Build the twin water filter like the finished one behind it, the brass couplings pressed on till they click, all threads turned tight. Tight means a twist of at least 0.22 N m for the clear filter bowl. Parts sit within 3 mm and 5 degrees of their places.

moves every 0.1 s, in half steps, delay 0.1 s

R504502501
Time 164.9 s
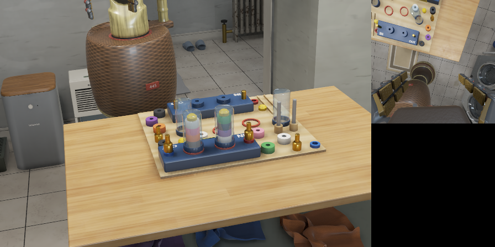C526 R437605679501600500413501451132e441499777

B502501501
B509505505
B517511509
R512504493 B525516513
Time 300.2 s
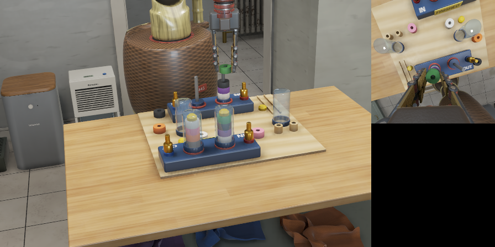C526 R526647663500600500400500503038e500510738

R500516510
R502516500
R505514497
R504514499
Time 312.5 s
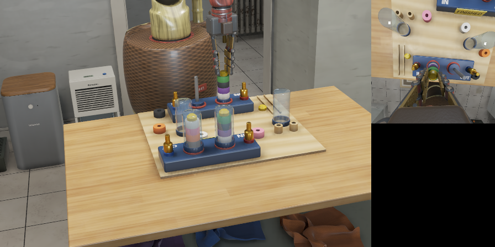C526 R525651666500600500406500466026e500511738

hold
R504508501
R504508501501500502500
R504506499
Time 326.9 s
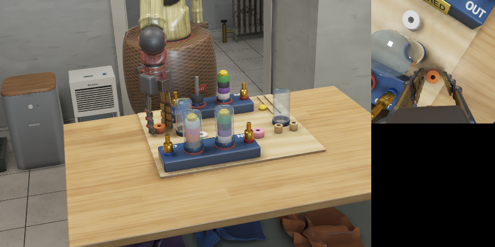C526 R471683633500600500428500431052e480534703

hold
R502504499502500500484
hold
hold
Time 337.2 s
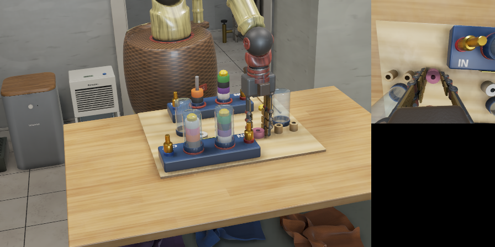C526 R547684617500600500405500469038e519550694

R504504499500500500500
hold
hold
hold
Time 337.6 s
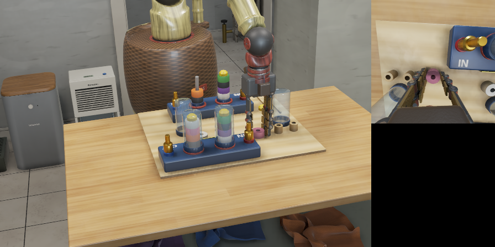C526 R547683617500600500405500469038e519550694

R488480518
R469458536
R452440552
R441440564
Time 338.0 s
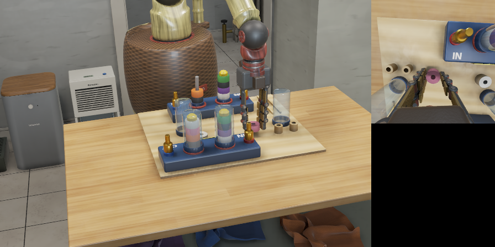C526 R543678621500600500405500469038e517544698

R438440569
R440442570
R440444570
R438442567
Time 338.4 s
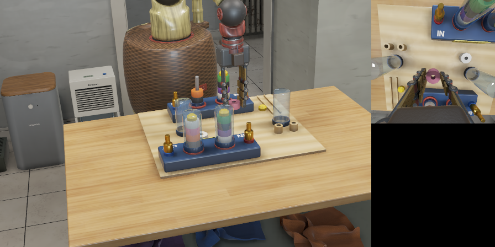C526 R529664636501600499405500469038e508529711

R438440569
R438442567
R446450561
R457458549
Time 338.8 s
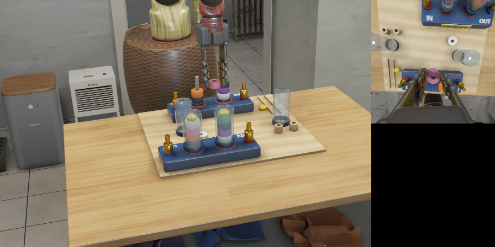C526 R515652649501600499405501469038e499516726

R471470534
R483482521
R494494509
hold
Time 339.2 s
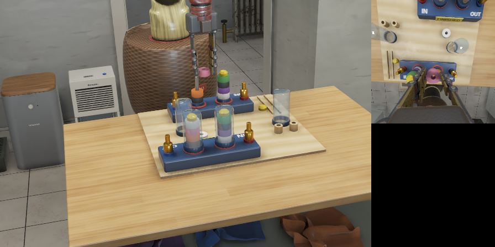C526 R509646656501600499405500469038e494510736

hold
hold
hold
hold
R491504512
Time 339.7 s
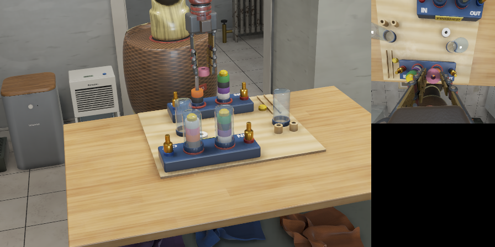C526 R508646656500600500405500469038e494510736

R478508523
R477512525
R486516517
R496516507
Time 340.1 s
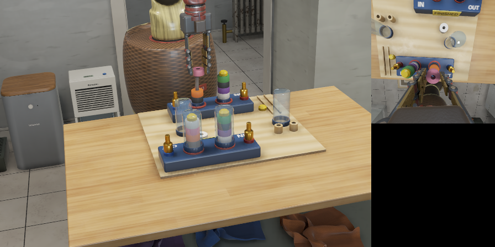C526 R504647660500600500405500469038e492509739

R502516500
R504514499
R504512499
hold
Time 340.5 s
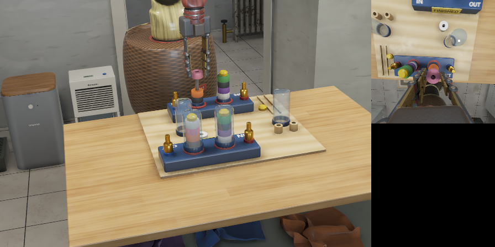C526 R503650661500600500405500469038e492510738

hold
hold
R504520501
R502538500
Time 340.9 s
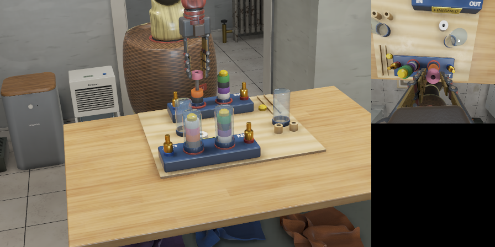C526 R503650661500600500405500469038e492510738

R502548500
R502544499
R502536500
R502524500
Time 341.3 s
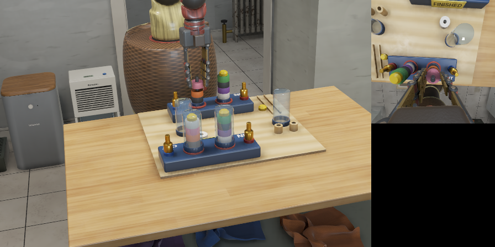C526 R503659661500600500405500469038e493513733

R502512500
hold
hold
hold
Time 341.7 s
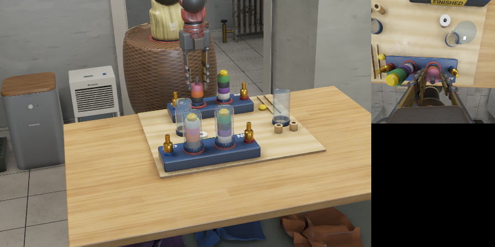C526 R502661661500600500405500469038e493514731

R504504499500500500508
hold
hold
hold
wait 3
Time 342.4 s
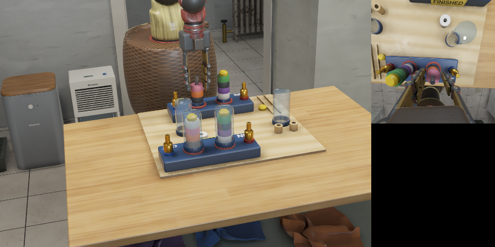C526 R502661661500600500405500469046e493514731

hold
R504472499501500502506
R504440493
R504428466
R505442437500502500500
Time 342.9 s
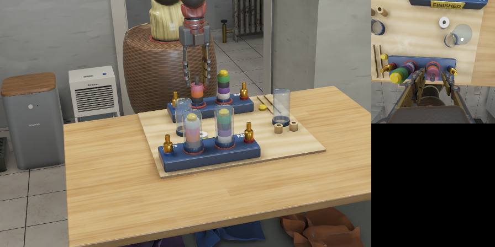C526 R503655660500600500405500469046e493512735

R505468404
R504490388
R503502384
R504506388
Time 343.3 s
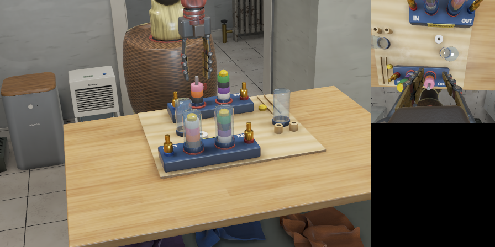C526 R503646643500600501405500470052e493514726

R504526400498502501500
R502552414
R502582439498502500500
R503600462498502500500
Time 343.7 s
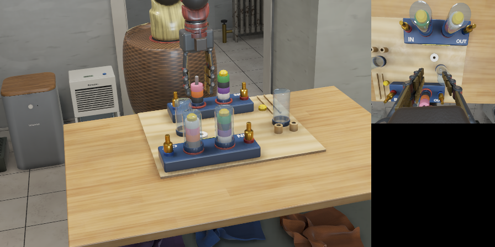C526 R504651622499600501404500471052e495525710

R505600481
R505584487
R504562493
R503542495498502500500
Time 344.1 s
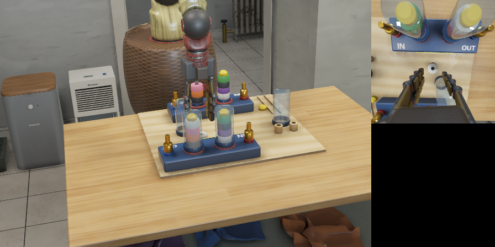C526 R504670616500600501404500472052e496536699

R503522497
hold
hold
hold
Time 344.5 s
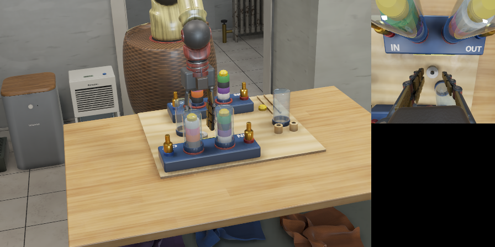C526 R503675615500600500404500473052e496539696

hold
R506522499
R508542500
R506546501
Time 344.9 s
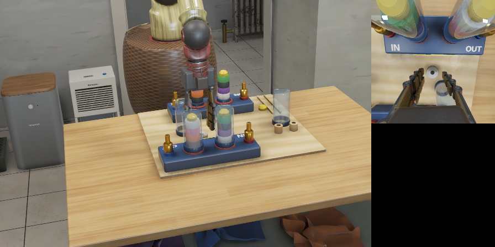C526 R504676615500600500404500473052e496540696

R504534499
R504518501
hold
hold
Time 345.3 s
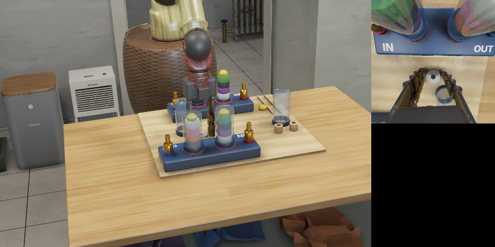C526 R504683615500600500404500473052e497544693

R502502499500500502484
hold
R504504499500500500500
R504502501
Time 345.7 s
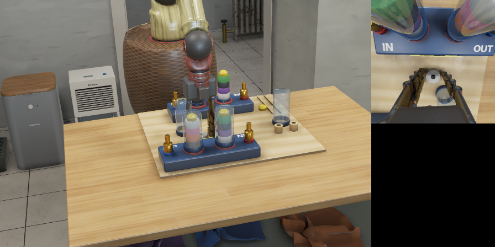C526 R504683615499600500404499473052e497544694

hold
hold
hold
hold
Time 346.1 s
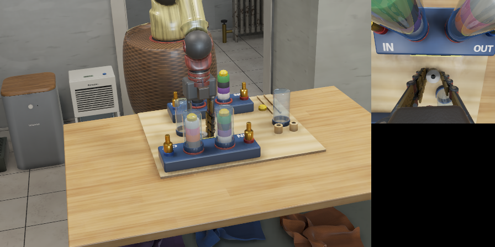C526 R504683615500600500404500473038e497543694

R504504499500500500497
hold
hold
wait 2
R503472503
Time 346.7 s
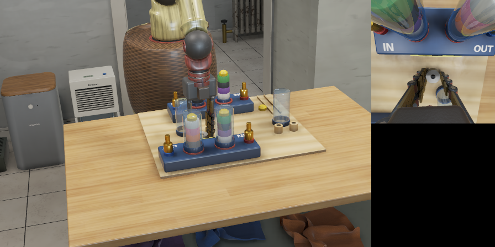C526 R504683615500600500404500473038e497543694

R502438507
R503404511
R503396523
R504388526
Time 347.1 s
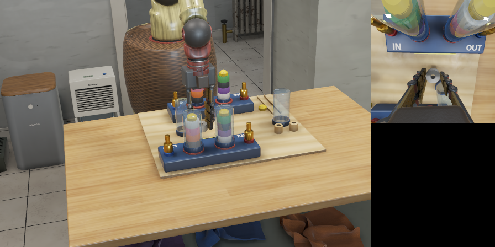C526 R504672616500600500404500473038e496536699

R507394532
R507418557
R507444584
R506464604
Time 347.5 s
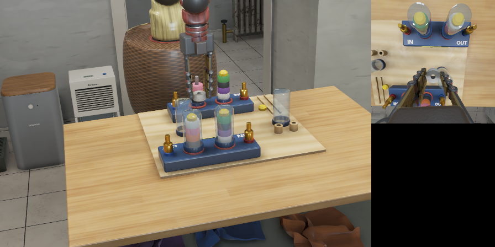C526 R504650624500600499404500473038e494522713

R505474606
R505486598
R507498580
R507510555
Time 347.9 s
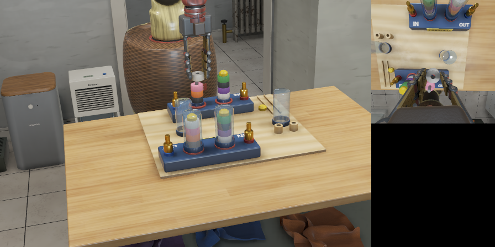C526 R504644646500600499404500473038e493512730

R505516532
R503514513
hold
hold
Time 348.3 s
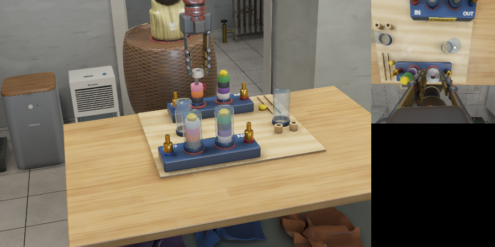C526 R504645654500600499404500473038e492510735

R504502501
hold
hold
hold
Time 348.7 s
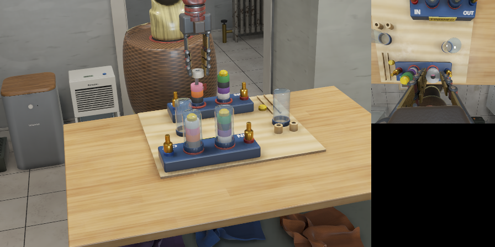C526 R504645654500600500404500473038e492510735

R502506519
R501510537
R501514539
R502514525
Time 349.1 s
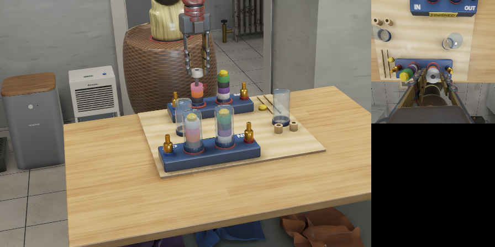C526 R503647659500600500404500473038e492510738

R503516511
R505516503
R504514499
R504512499
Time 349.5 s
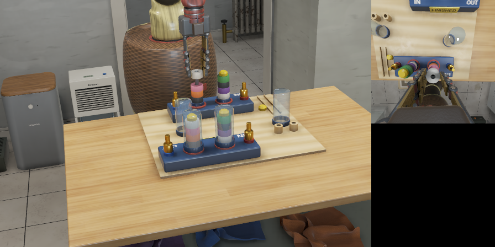C526 R503649661500600500404500473038e492510739

hold
R504504501
hold
hold
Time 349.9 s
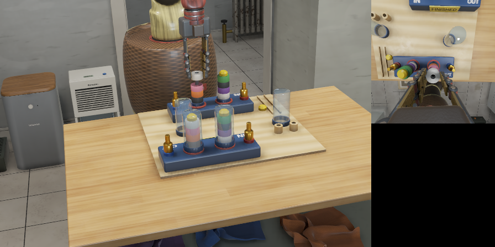C526 R503650661500600500404500473038e492510738

R502518499
R502532499
R502534499
R502524499
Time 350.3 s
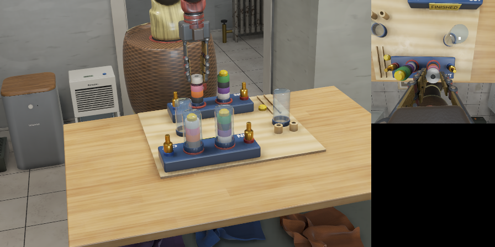C526 R503654661500600500404500473038e492511736

R502514500
hold
hold
R504510501501500502508
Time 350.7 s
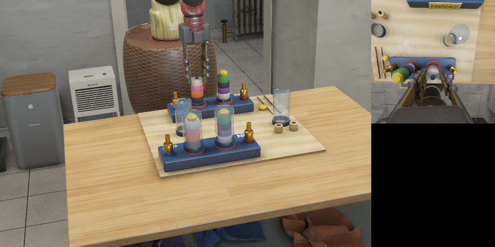C526 R503655661500600500404500473038e492512735

hold
hold
hold
hold
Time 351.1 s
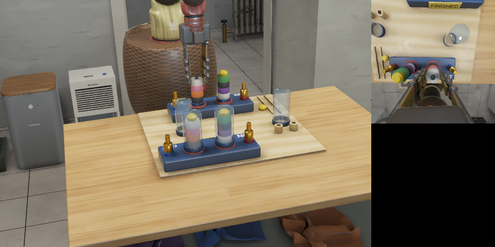C526 R502656661500600500404500473040e493512734

hold
hold
R504500501
hold
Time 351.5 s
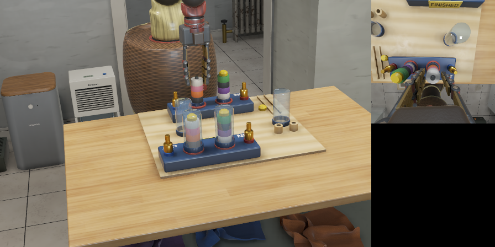C526 R502656661499600500404500473046e493512734

hold
R504504499500500500500
R504486499500500500494
R504456499
R512436501500506500500
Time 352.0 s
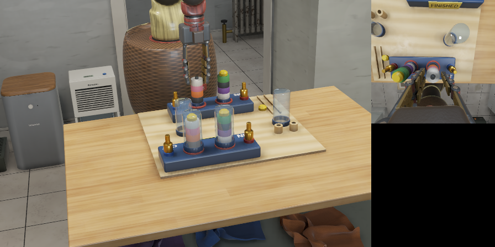C526 R502654661500600500404500473046e493512735

R526440502500516500500
R541460502500526500500
R552484498502534500500
R558500498502538500500
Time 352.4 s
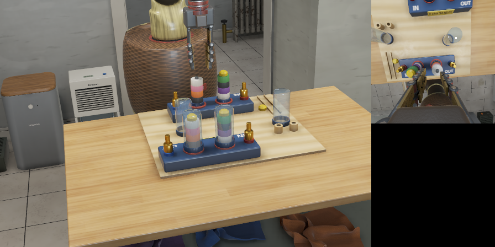C526 R508642662500600499401500486040e492508742

R560506500500540500500
R557504501500538500500
R557504503500538498500
R557504503500538498500
